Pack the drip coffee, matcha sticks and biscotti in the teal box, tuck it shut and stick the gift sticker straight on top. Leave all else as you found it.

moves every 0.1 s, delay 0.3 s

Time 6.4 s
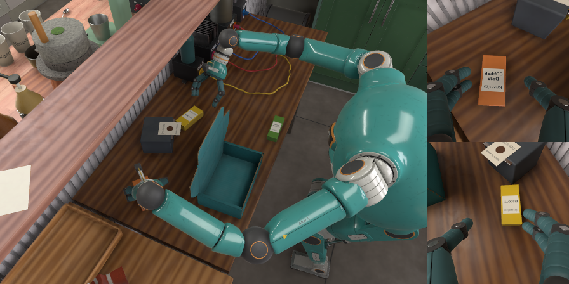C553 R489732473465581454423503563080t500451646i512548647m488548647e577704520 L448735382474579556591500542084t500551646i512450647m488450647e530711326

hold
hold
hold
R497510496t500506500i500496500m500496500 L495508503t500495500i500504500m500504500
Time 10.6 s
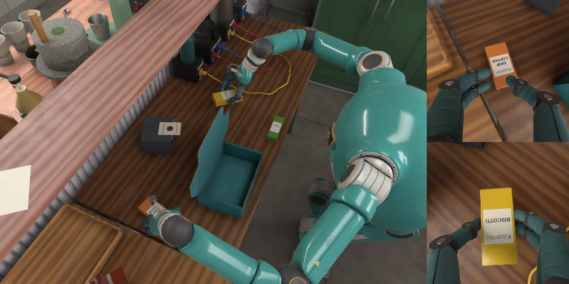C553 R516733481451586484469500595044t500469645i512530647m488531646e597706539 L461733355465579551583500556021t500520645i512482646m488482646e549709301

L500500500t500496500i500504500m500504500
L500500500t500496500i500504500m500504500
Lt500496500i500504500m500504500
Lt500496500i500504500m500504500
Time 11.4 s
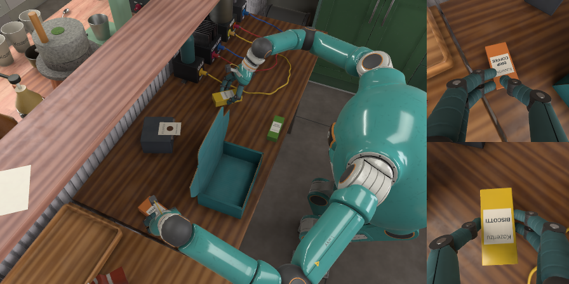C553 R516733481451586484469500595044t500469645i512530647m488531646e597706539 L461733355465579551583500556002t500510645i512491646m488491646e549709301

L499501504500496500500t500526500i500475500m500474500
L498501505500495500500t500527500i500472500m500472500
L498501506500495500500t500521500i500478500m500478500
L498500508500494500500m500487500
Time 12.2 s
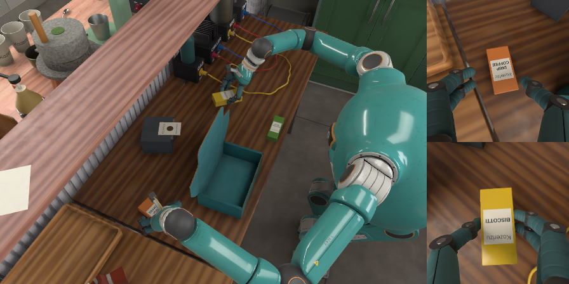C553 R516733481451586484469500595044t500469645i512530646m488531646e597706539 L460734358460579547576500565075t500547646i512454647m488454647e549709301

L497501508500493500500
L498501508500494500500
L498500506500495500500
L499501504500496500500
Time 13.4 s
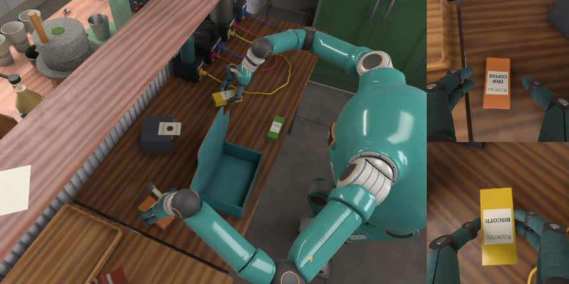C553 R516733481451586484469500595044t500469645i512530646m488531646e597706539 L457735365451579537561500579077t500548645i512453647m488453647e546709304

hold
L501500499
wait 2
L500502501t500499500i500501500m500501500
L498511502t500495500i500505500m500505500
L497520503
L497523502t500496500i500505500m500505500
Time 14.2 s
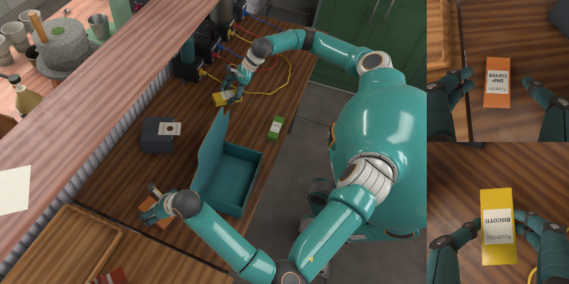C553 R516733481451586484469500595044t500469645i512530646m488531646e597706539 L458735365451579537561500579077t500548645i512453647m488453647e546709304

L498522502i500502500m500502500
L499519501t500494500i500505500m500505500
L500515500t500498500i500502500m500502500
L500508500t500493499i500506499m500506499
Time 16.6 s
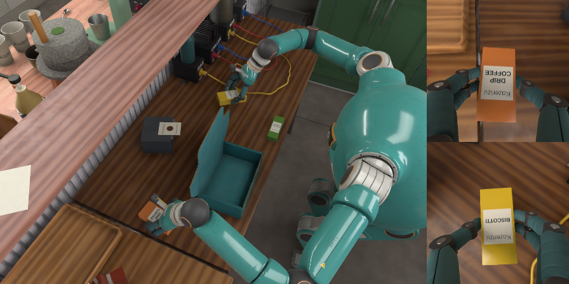C553 R520734482450586487475500597044t500469645i512530646m488530647e600706540 L462734354447579531551500586049t500533645i512467646m488467646e554706297

B496501502
B485505509
B470510517
B457514525
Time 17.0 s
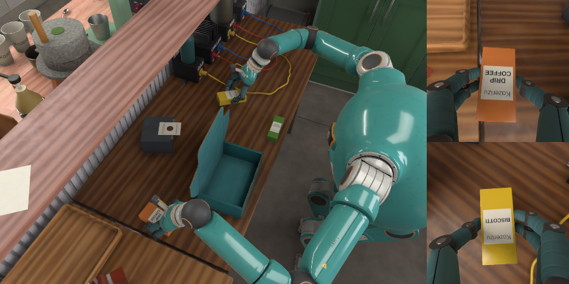C553 R520734482450586487475500597044t500469645i512530646m488530647e600706540 L462734354447579531551500586049t500533645i512467646m488467646e554706296

B450516528
B450516528
B458514524
B471510518
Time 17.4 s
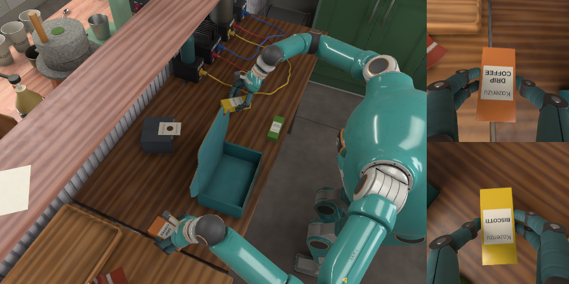C553 R528734466451586484470500595044t500469645i512530646m488530647e605706526 L476734335446579528546500589049t500533645i512467646m488467646e575706280

B486505509
R498502502500500500500
hold
R499501501
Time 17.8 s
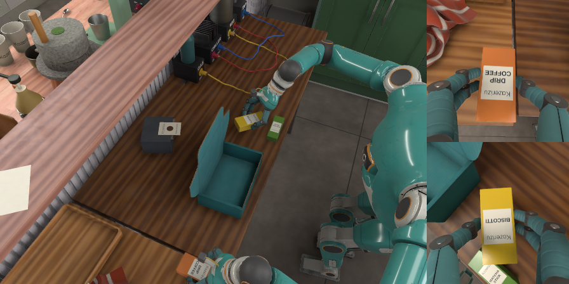C553 R538733447452586481464500593044t500469645i512530646m488530647e610706515 L496733313444579525541500591049t500533645i512467646m488467646e594706267

hold
hold
hold
hold
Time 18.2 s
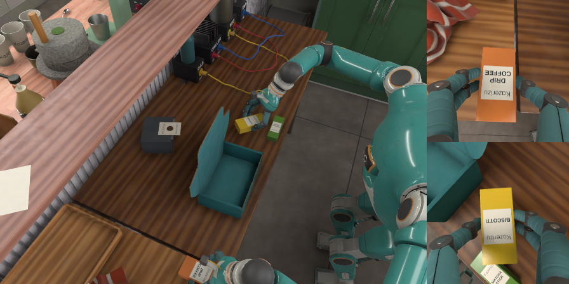C553 R538734448452586481464500593044t500469645i512530646m488530647e609706516 L495734314444579525541500591049t500533645i512467646m488467646e593706268

R503491489500504501500
R505482476500508501500
R502478462500511501500
R498479453501513501500
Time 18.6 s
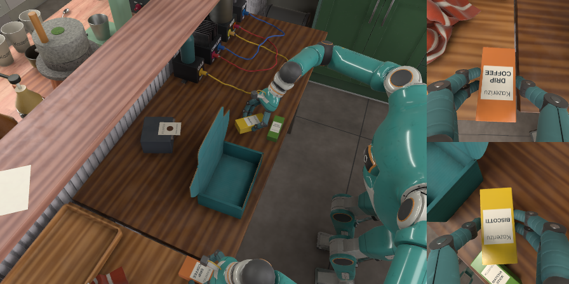C553 R538732447451586482466500594044t500469645i512530646m488530647e608706515 L495734314444579525541500591049t500533645i512467646m488467646e593706268

R492484447501513501500
R487490446500513500500e461489445
R483494446499512499500e467488443
R481494447499511499500e473488441
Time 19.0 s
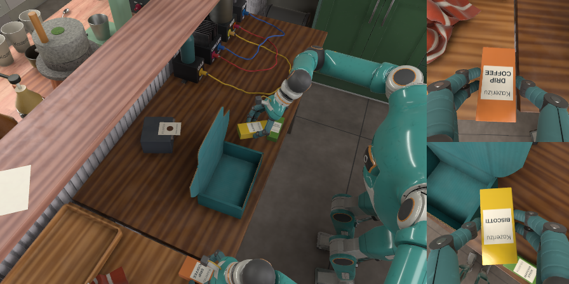C553 R538724428448585492483499598044t500469645i512530646m488530647e592702498 L495734314444579525541500591049t500533645i512467646m488467646e593706268

R478496448499511499500e478488439
R475498450500512499500e484488439
R472502453500513500500e489487438
R471506458499513501500
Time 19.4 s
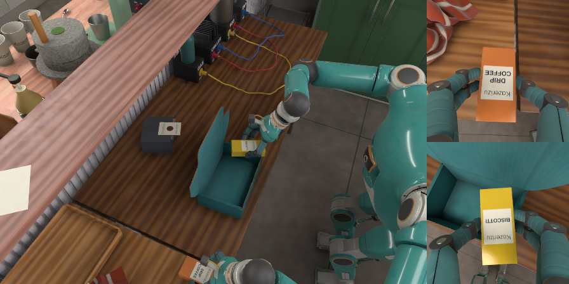C553 R530722405449586501500500600044t500469645i512530646m488530647e580697472 L495734314444579525541500591049t500533645i512467646m488467646e593705268

R476511471499511501500
R483513486500507501500
R491509496500504501500
R497503500499501501500
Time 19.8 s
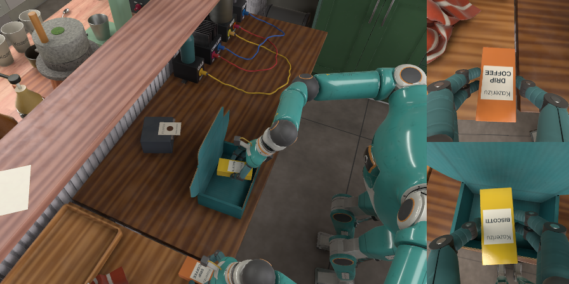C553 R519724388450586510519499598044t500469645i512530646m488530647e578693448 L495734314444579525541500591049t500533645i512467646m488467646e593706268

hold
hold
hold
R495509497
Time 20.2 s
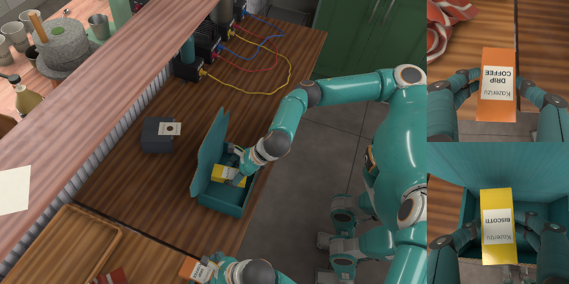C553 R516727387450586512522500597044t500469645i512530646m488530647e578694445 L495734314444579525541500591049t500533645i512467646m488467646e593706268

R492519495
R493529496
R496534498
R498534499e502516500
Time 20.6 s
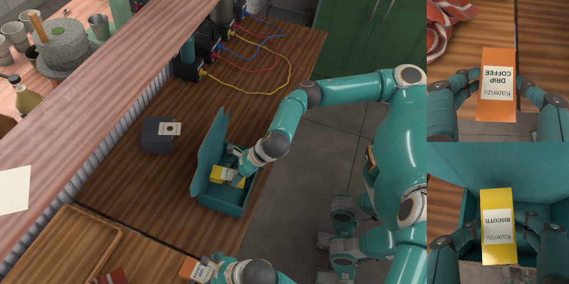C553 R515731385450586511522500598044t500469645i512530646m488530647e578696444 L495734314444579525541500591049t500533645i512467646m488467646e593706268

R500530501t500511498
R500522501
R500515500
hold
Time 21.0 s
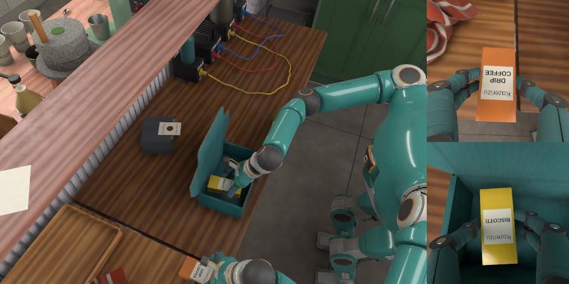C553 R513744385450586511522500598044t500469645i512530646m488530647e579703443 L495734314444579525541500591049t500533645i512467646m488467646e593706268

hold
R500500500
hold
R500500500
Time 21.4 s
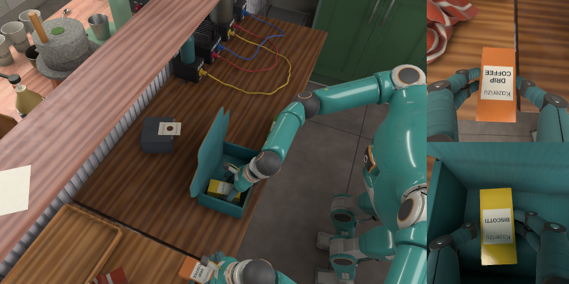C553 R513748385450586511522500598044t500468646i512530646m488530647e580705444 L495734314444579525541500591049t500533645i512467646m488467646e593706268

hold
Rt500506499i500494499m500496499
Rt500501500i500499500m500499500
R500499500t500499500i500502500m500502500
Rt500498500i500503500m500503500
R500494500t500497500i500504500m500504500 L504498506
R500484500t500492500i500507500m500508500 L511495518
R502471501500499500500t500490500i500510500m500510500 L518491531500501500500
R505459503500495500500e496478510 L523488541500502499500
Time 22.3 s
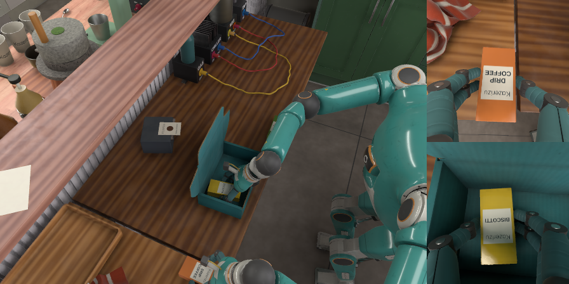C553 R514748385450586511522500598050t500466646i512532646m488532647e580704444 L495734314444579525541500591049t500533645i512467646m488467646e593705268

R511453509500490501500 L524487548
R520455517500485502500t500499499 L522489551501501499500
R527460523500482502500 L520491552501502499500e477506517
R531463526500481502500 L519491553e472509523
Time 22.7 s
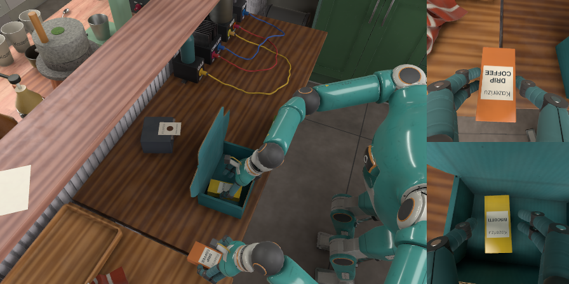C553 R515734386449585509517500599068t500456646i512541646m488542647e578697448 L503730329445579526542500591049t500533645i512467646m488467646e591703269

R533467527500480501500 L518492553e469510528
R534470529500480500500 L517493553500501500500
R535474531499481500500e514495549 L516495554500502500500
R536478533499481500500 L515495555
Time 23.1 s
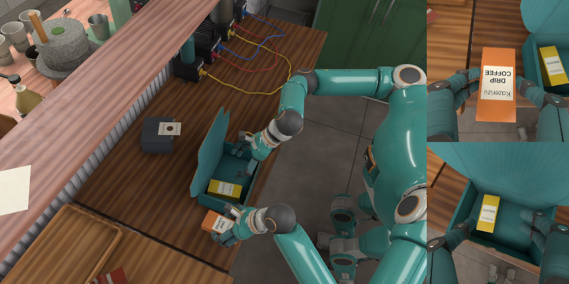C553 R526717395445583494490501600070t500456645i512542646m488543647e579694469 L511726351446579527543499590049t500533645i512467646m488467646e579706278

R537487536499480500500 L515496555
R536496539498480500500 L514498555500501500500
R533505542498480500500 L513500554500502501500
R528513543498480500500 L511503554
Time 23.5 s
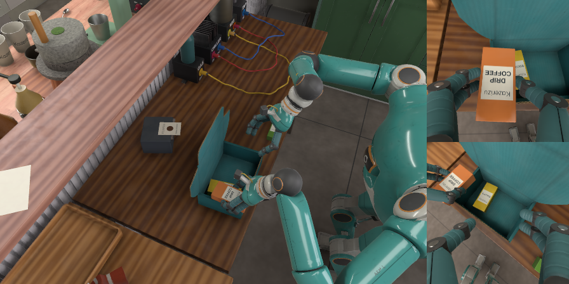C553 R542706409448583478462501593070t500456645i512542646m488543647e587693490 L518724375446579528545499589049t500533645i512467646m488467646e565710296

R523520544498481500500 L508506545
R517525545499481501500 L502510531500501501500
R513529544499480501500 L499510517
R511533542499480501500 L499505506500500500500
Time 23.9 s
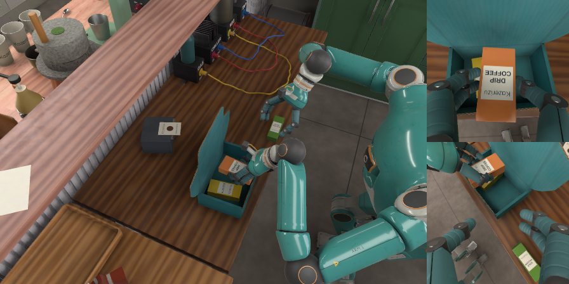C553 R555709427456581461437503578070t500456645i512542646m488543647e604703512 L523724398446579529546499589049t500533645i512467646m488467646e556712316

R511536540500481502500 L500501501
R511538536501481503500
R510534529501483502500
R507526521500487501500
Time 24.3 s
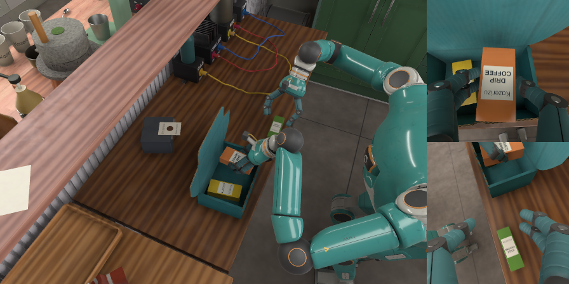C553 R561722445467580449418503557070t500456645i512543646m488543647e627712525 L523727404446579529547500588049t500533645i512467646m488467646e556713320

R504516513500492501500
hold
hold
hold
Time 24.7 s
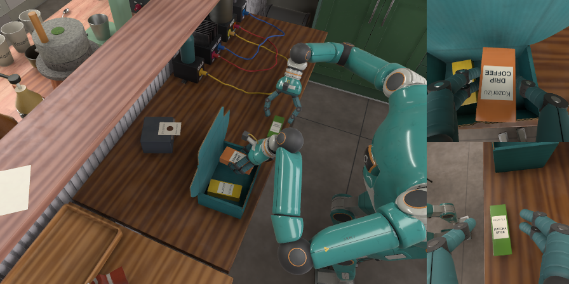C553 R564735456477578442407501538070t500456645i512543646m488543647e637717527 L523727404446579529547500588049t500533645i512467646m488467646e556713320

R499511498t500505500i500495500m500495500 L496507504500501500500
R497522497500499500500 L492516508500502500500
R497526497t500505500i500495500m500495500 L493527507500502500500
R498523498501499500500t500505500i500495500m500495500 L497532503e507520497
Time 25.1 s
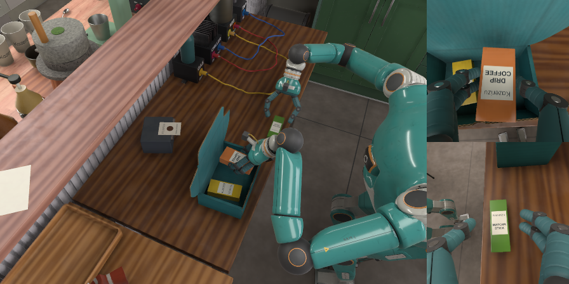C553 R565736457477579443407500536069t500456645i512542646m488543647e637718527 L523727405446579529547500588049t500533645i512467646m488467646e556713320

R500520499t500505500i500495500m500495500 L499532500
R500515500t500505500i500495500m500495500 L500528500
R500508501t500505500i500495500m500495500 L500520500
Rt500505500i500495500m500495500 L501513500
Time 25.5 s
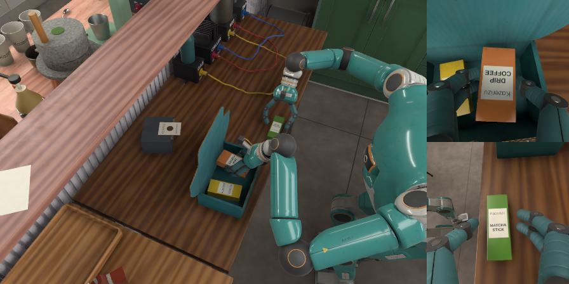C553 R564746456479579443406500535057t500462645i512536646m488536647e638723525 L520739407446579530549500587049t500533645i512467646m488467646e558720319

Rt500504500i500495500m500495500 L501506500
Rt500504500i500495500m500495500
Rt500504500i500495500m500495500 L500500500
Rt500504500i500495500m500495500
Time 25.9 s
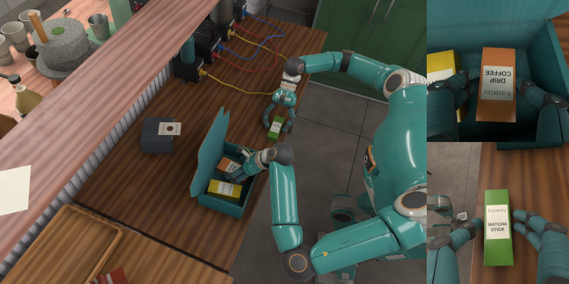C553 R564749456478579443406499535046t500468645i512530646m488532647e639723525 L520747407446579530549500587049t500533645i512467646m488467646e560723318

Rt500499500i500499500m500495500
Rt500499500i500501500m500495500
Rm500495500
Rm500495500 L499500500
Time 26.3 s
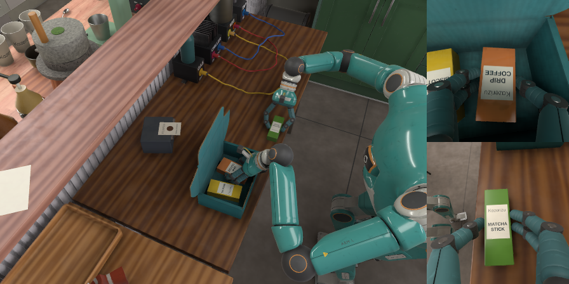C553 R564749456478579443406499535039t500472645i512526647m488529647e639723525 L521747407446579530549500587049t500533645i512467646m488467646e560724318

Rm500494500
hold
Rt500503499i500498499m500497499
Rt500508498i500494498m500495498
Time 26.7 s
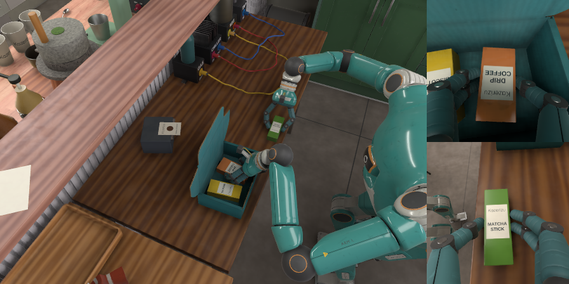C553 R564749456478579443406499535039t500470645i512527647m488526647e639723525 L520747407446579530549500587049t500533645i512467646m488467646e560723318

Rt500512497i500491498m500491497 Lt500494499i500505499m500505500
R501502500t500512497m500490497 L500499500t500500501i500501500m500501500
R501496500i500492498 Lt500502500i500499500m500499500
R501485500i500492498 L500499500t500502500i500497500m500497500
R498472495499503500500t500509498i500493499m500491498 L500494500t500503499i500496500m500496500
R494464487499508500500t500507498i500494499m500493498 L500485500t500505500i500495500m500494500
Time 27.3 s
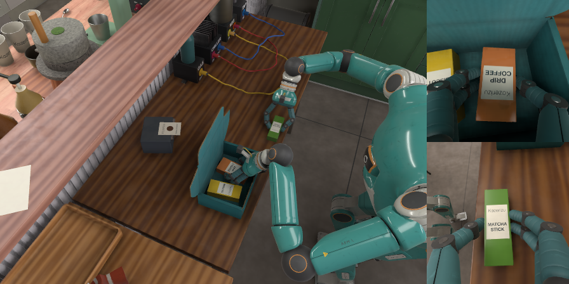C553 R564749456478579443406500535035t500473645i512525646m488525646e639723525 L520747407446579530549500587052t500535646i512466647m488466646e560723318

R489462476500512500500m500493499 L500474499500502500500m500496500
R483466466500515500500 L500463497500504500500
R478471459500515501500 L498460488501508500500
R475476457500515501500 L497467475501513500500
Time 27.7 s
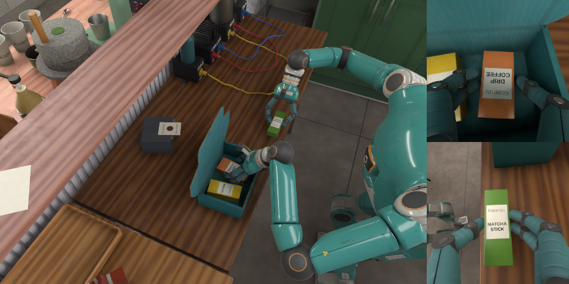C553 R561735451473579445410500544035t500473645i512525646m488525646e632718525 L520741407447579531550500587062t500540646i512461647m488461646e558720319

R474481455500515500500 L495474464502517500500
R473486454500515500500 L494480460502518500500
R472490454500515500500 L492483459502519501500e522491455
R469494455500515500500t500508498 L489483459502519501500
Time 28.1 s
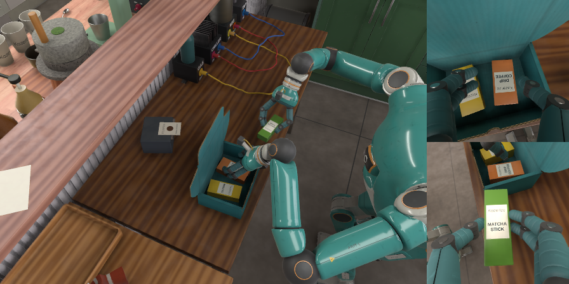C553 R551724433461579453422499563035t500472645i512525646m488525647e611714514 L519726398453578541564499577063t500541646i512460647m488460646e560712307

R466497457500514500500t500509498i500493499m500492498 L486484460503518501500
R463499460500514500500t500511497i500492498m500491497 L484484461502518501500
R462501463499515501500m500490497 L483483462502519501500
R461504465499515501500 L481483463502519501500
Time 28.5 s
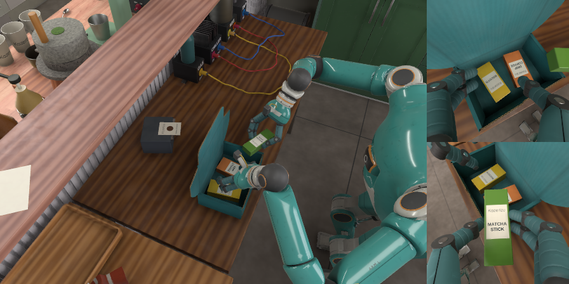C553 R538721413452579463438499578035t500473645i512525646m488525647e593710495 L515719380464576555582498557063t500541646i512460647m488460646e569707290

R465508472499513500500 L478484465502519501500
R474511483499510500500 L474483467502519501500
R485510493499506501500 L470487473502518502500
R494505499t500509498i500493498m500492498 L466493481502517502500
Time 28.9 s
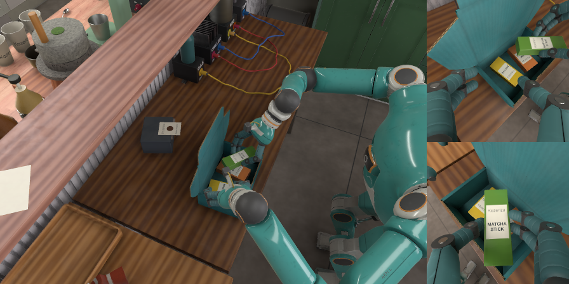C553 R522723398445579473455500589035t500473645i512525646m488524647e583708476 L507711364480573565595498532063t500541646i512460647m488460646e571704286

Rt500507499i500495499m500494499 L467499488501515502500
R500501501500500500500 L474502495501511501500
Rt500508498 L483503499500507501500
L492502500
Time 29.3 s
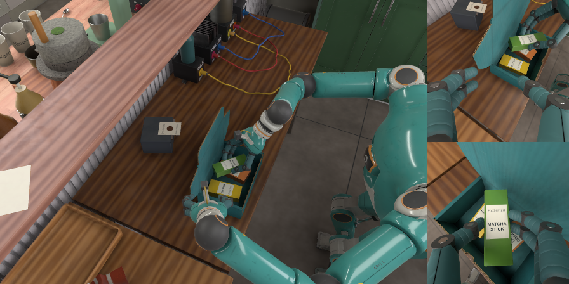C553 R518725396443579475460500592035t500472645i512525646m488524647e582708472 L495708355496571571600499507063t500541646i512460647m488460646e562699297

hold
hold
hold
R500511499500499500500 Lt500495500i500505500m500505500
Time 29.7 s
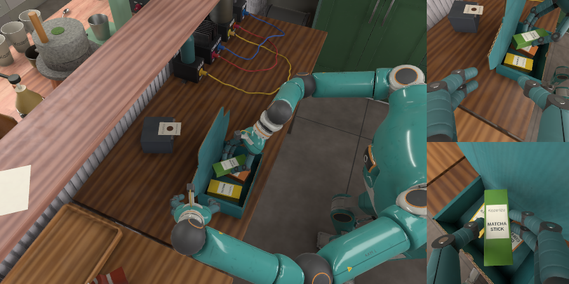C553 R518726396443579476460500592035t500472645i512525646m488525647e582709472 L490709355500571571600500500063t500541646i512460647m488460646e559696303

R500523498500498500500
R500531498500498500500 Lt500495500i500505500m500505500
R500531499e505515504 Lt500495500i500505500m500505500
R500525500 Lt500495500i500505500m500505500
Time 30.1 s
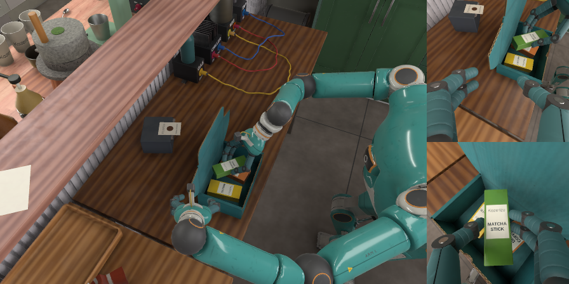C553 R518730396444579475459500591035t500472645i512525646m488525647e583711473 L490709355499571571600500501057t500537646i512463647m488463646e559696303

R500516501 Lt500498500i500501500m500501500
R500507500 Lt500494499i500504500m500504500
Lt500497500i500502500m500502500
Lt500493498i500506499m500505499
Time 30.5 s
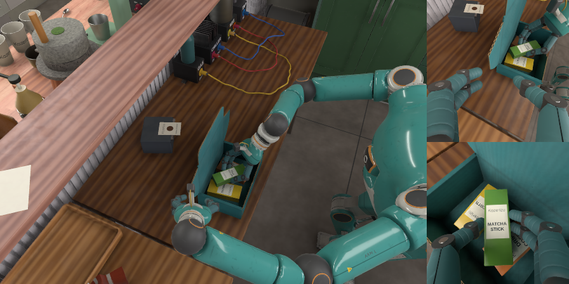C553 R518741396444579474458500591035t500472645i512525646m488525647e585717474 L490709355499571571600500501047t500532646i512468647m488468647e559696303

R500501500 Lt500502500i500501500m500501500
Li500499500
hold
Rt500504499i500497499m500497499 Lm500499500
